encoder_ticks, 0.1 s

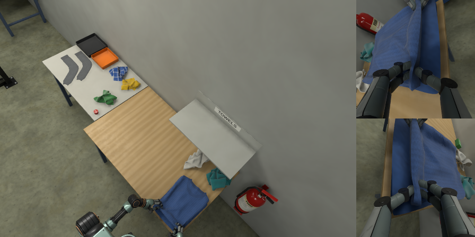R joints -12 -6 112 32 -68 -18, 470 -88 62, 52 54 -66, 79 0 62, 4, tips 0 -9 143, 12 12 146, -12 13 146. L joints -12 -4 112 34 -67 -18, 470 96 62, 52 -54 -66, -78 0 -62, 3, tips 0 6 141, 12 -14 146, -12 -13 146. Torso joints 761. Base. Camera 195 -113 1944, 41 30 -86, 72 -69 10
1908,1983,3327,2410,1275,1842,4,0,-9,143,12,12,146,-12,13,146,1908,2008,3327,2430,1281,1848,3,0,6,141,12,-14,146,-12,-13,146,761,0,0,2048

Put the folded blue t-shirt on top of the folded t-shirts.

1908,1985,3331,2408,1258,1856,0,0,1,139,12,1,141,-12,1,141,1908,2009,3331,2428,1264,1864,0,0,-16,128,12,9,134,-12,10,134,761,0,0,2048
